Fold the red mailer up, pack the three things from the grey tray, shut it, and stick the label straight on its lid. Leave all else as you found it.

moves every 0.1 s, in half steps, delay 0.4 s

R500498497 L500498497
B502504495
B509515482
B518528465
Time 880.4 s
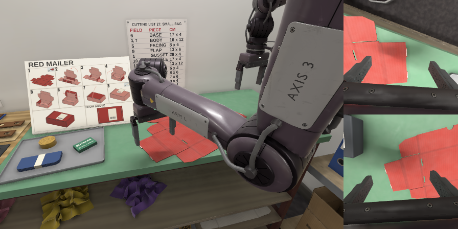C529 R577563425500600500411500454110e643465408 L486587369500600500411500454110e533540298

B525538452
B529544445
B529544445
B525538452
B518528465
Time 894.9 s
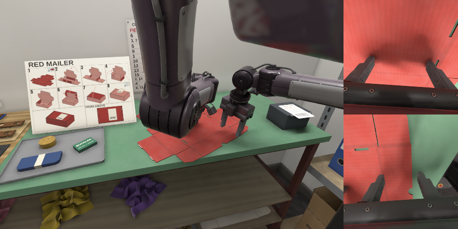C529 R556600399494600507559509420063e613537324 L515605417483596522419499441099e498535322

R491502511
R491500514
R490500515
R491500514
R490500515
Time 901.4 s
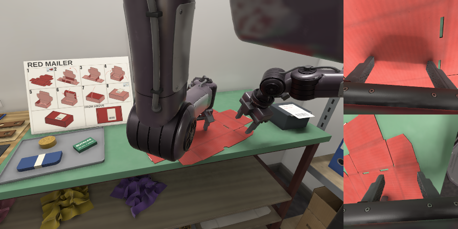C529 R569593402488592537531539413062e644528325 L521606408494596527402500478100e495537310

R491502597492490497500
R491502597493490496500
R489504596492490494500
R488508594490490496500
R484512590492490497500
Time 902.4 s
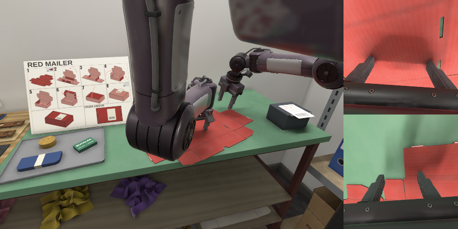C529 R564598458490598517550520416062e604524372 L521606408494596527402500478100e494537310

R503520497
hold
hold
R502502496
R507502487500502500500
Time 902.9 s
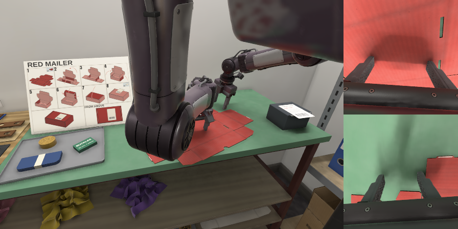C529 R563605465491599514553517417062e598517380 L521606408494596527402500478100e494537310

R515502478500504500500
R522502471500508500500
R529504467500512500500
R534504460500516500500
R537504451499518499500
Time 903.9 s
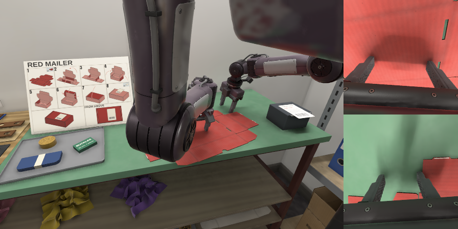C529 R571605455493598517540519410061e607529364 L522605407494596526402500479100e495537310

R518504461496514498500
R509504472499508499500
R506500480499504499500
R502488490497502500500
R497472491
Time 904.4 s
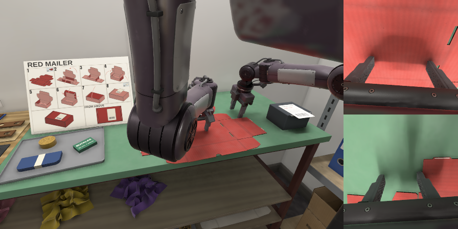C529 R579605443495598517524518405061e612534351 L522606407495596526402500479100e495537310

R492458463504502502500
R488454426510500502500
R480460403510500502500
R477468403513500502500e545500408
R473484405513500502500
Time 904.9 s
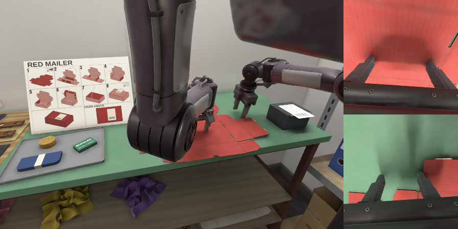C529 R580601440496598518521519404061e613536345 L522606407495597526402500479100e495537310

R467494404511500503500
R464498404511500503500
R463498403513500505500
R464498407513500505500
R465500411511500503500e565462554
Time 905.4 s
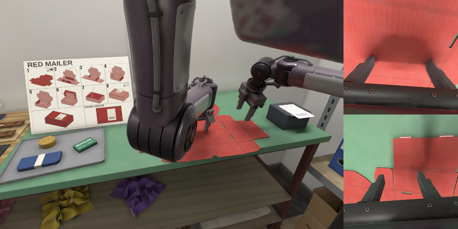C529 R575593418494596528521529407062e624536326 L522606407494596526402500479100e495537310

R462506414510500502500e524482554
R460510417510500502500e489504546
R452516421510500502500e460524536
R441526426511500503500e430538522
R449524446510500502500
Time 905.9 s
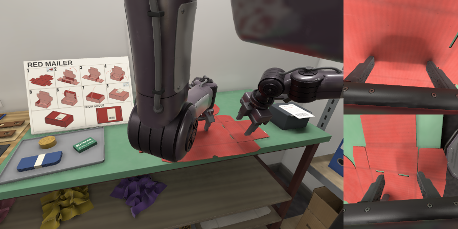C529 R565592390491591540519541411062e649524334 L522606407494596526402500479100e495537310

R475510474
hold
hold
R495528515500506500500 L493522496
R492552530500510500500 L492526494
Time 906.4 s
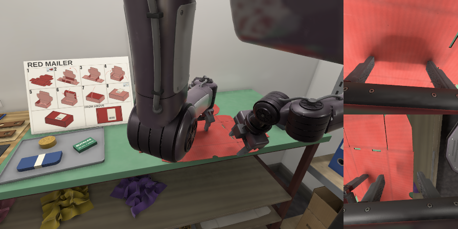C529 R553597373489587548519550415062e638530339 L522606407494596526402500479100e495538310

R494544531 L492528494
R495524527
R497506520500500500500
R497492514
R496484510
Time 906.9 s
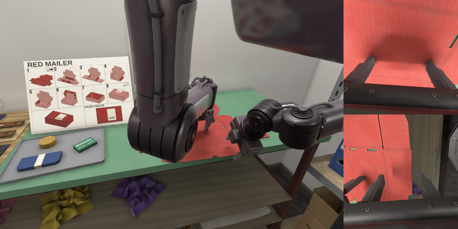C529 R551604376492587549515550415062e634532337 L522606407494596527402500479100e495538310

R495480513500500500500
R495476515496500498500
R495476515493500498500
R494484514
R496492510499502501500 L492528491
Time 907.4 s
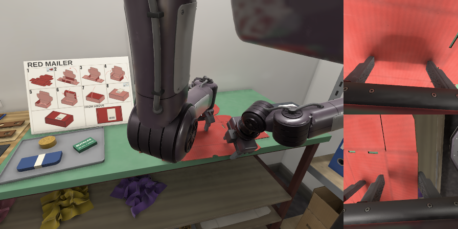C529 R551604379492587549515550414063e634532338 L522606407494596527402500479100e495538310

R494494508
R494494508501500501500
hold
R494496508
hold
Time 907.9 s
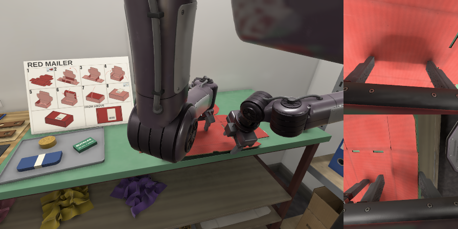C529 R551601380493589545515545412064e635532338 L522606407494596527402500478100e495538310

Re505492523
Re510488543
Re510486546
R494496508e510486540
R494486514494500500500e511492512
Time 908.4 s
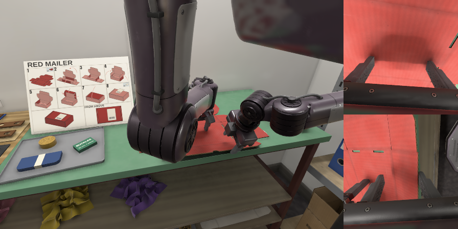C529 R551601380493589545516545412064e635531340 L522606407494596527402500478100e495537310

R492474521486500500500e509502478
R492466527480500500500
R495466530477500497500
R498472535476500495500
R499476540477500497500
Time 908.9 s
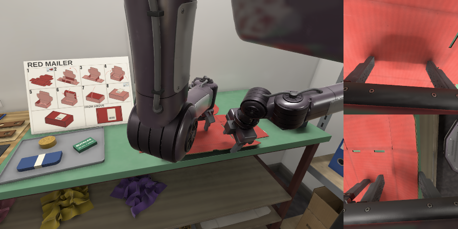C529 R551598382493592540516540410064e638529345 L522606408494596527402500478100e495537310

R502476542486500502500
R502474548494498511500
R501482557500496514500
R498494562501496516500
R496510565502496517500
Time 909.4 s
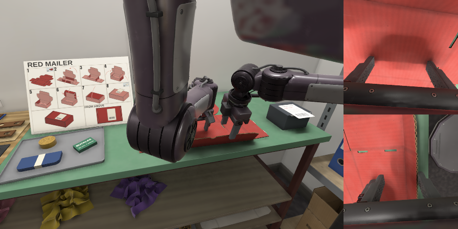C529 R550592389495598521517522404063e628534329 L522606408494596527402500478100e495537310

R493524559501496518500
R493534539501496516500
R497536520502496514500
R498528504501498510500
hold
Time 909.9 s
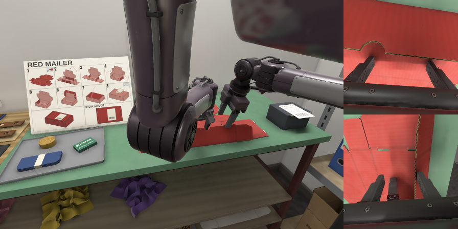C529 R550591404481596519517523404063e611537318 L522606408494596527402500478100e495537310

hold
hold
hold
hold
hold
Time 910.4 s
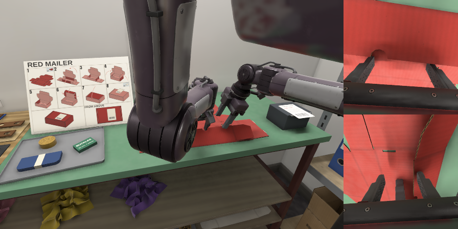C529 R549595408471594519517524405062e599536315 L522606408494596527402500478100e495537310

hold
hold
hold
hold
hold
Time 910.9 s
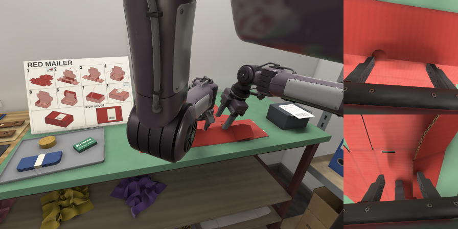C529 R549595408471594519517524405062e599536315 L522606408494596527402500478100e495537310

hold
hold
R495500474496498501500
R491492447489498503500
R495498425484498498500
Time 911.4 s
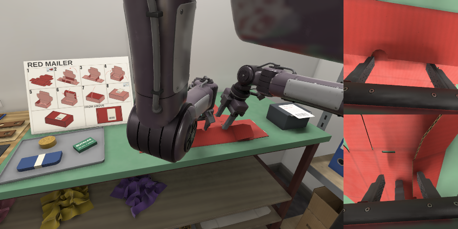C529 R549595408471594519517524405062e599536315 L522606408494596527402500478100e495537310

R503506417483500494500
R506516434485500493500
R502520459486500494500
R499514482
R497504494
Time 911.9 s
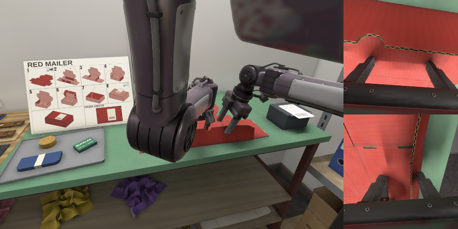C529 R549595394472596509518514403062e599534307 L522606408494596527402500478100e495538310

hold
hold
hold
hold
R497500503
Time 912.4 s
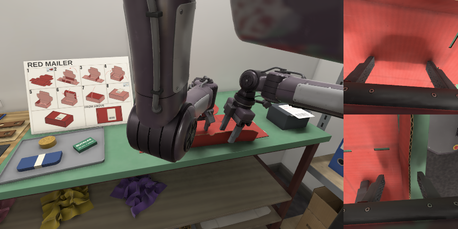C529 R550598388475597503519508402062e600534306 L522606408494596527402500478100e495537310

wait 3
R497500500499500499460
R497500500499500499460
R499502501500500500460
R500502500500500500460
R499500499500500500460
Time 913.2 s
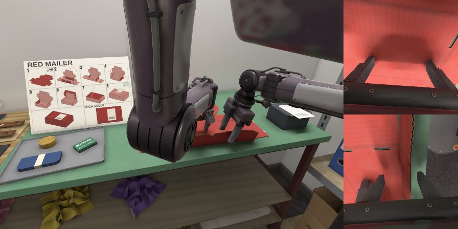C529 R549598388475597503519507402062e600534306 L522606408494596527402500478100e495537310

R500500500500500500469
R499500501
hold
hold
hold
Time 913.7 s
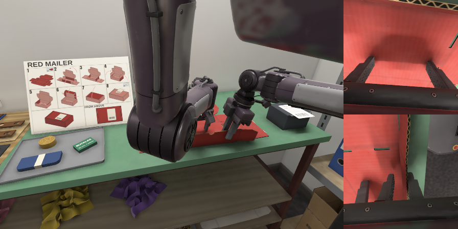C529 R549598388475597502519507402022e600534306 L522606408494596527402500478100e495537310

hold
hold
L493516490
L493496490
L493486490
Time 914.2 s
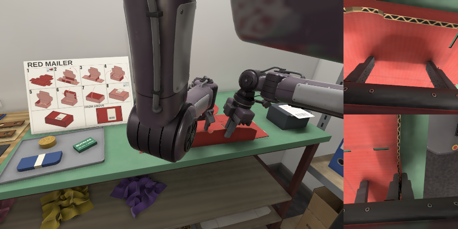C529 R549598388475597502518507402003e600534306 L522606408494596527402500478100e495537310

Re513502507 L497486497
hold
R503500500 L500496508500502500500
R501500507500498500500 L494494534500504500500
R501500518500496500500 L489494549500504500500
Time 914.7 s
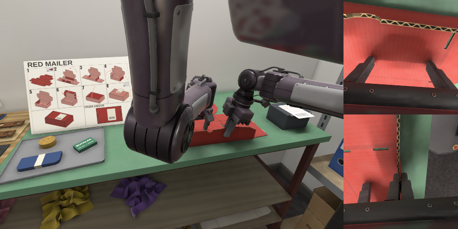C529 R549598389475597502519507402003e601534307 L521604407494596526402500478100e494538309

R501500530500496500500 L492498544500500500500
R499500531500496500500 L495498530500496500500
R499500523500496500500 L498498518500496500500
R501500513 L498502510
R500500506 L500512503
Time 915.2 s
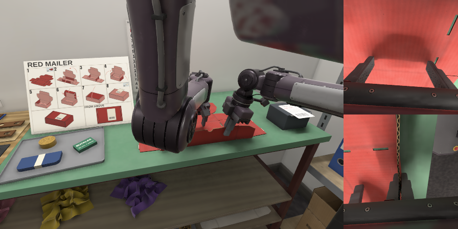C529 R549598393475597502521507402003e599535310 L519603415495597526402500480100e496537316

L499520496
L497524494
L497520491
L497520491
hold
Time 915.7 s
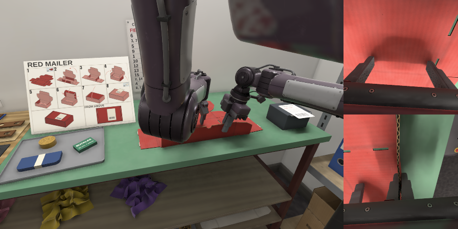C529 R549598397475597501523507403003e597536313 L519605418494597525402500478100e498536319

hold
hold
R500500500500500500540 L497520491497498500500
R500500500500500500540
R500500500500500500540e508504512
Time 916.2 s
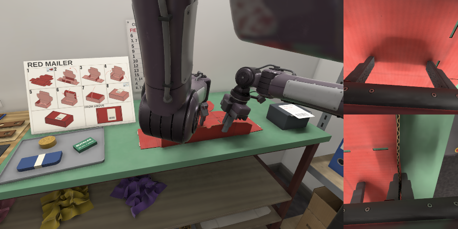C529 R549598397475597502523507403003e597536314 L519606418494596526402500478100e498536319

R500500500500500500540e514506520
R500500500500500500540e514506523
R501500499500500500540e515506524
R500500500500500500531e516504526
R500500500e518504530
Re520504533
Re523502536
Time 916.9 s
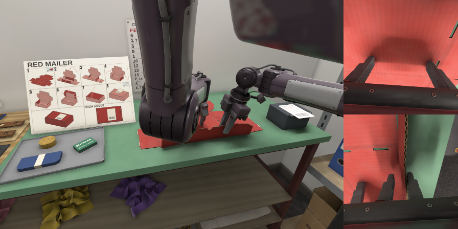C529 R549598397475597502522508403031e600537317 L519606418494596526402500478100e498536319

Re527500537
Re533500543
Re537498548
Re541494549
Re544488552
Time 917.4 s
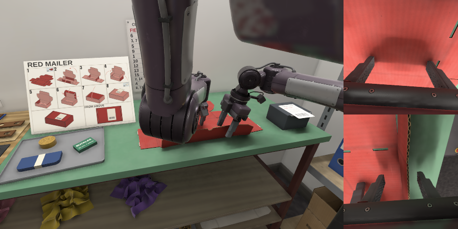C529 R549598397475597502522508403062e608538327 L519606418494596526402500478100e498536319

R499500499e547484555
Re545482556
Re542478559
Re540474559
Re537470559
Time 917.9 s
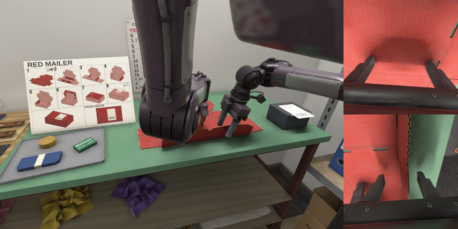C529 R549598397475597502522508403062e620536340 L519606418494596526402500478100e498536319

Re533468557
Re527464557
Re523462556
Re520462556
Re516460554
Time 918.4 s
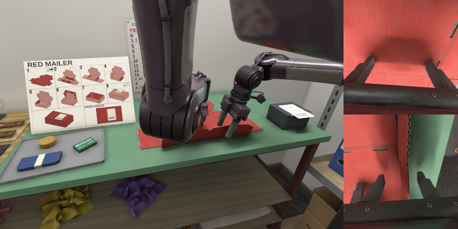C529 R549598397475597502522508403062e629530353 L519606418494596526402500478100e498536319

R500498500e513458551
R514488514506498506500e530460529
R530478535518496513500e559462499
R554484534515498507500
R577502520506502492500
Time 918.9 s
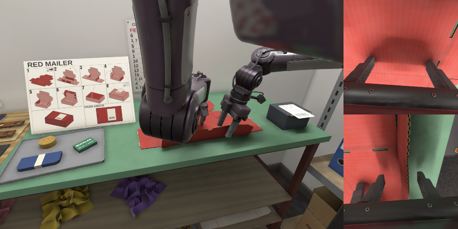C529 R549598397475597502522508403062e637517371 L519606418494596526402500478100e498536319

R586512520500502486500
R583514526498502486500
R550508544
R507502565499500501500
R471500569498498507500
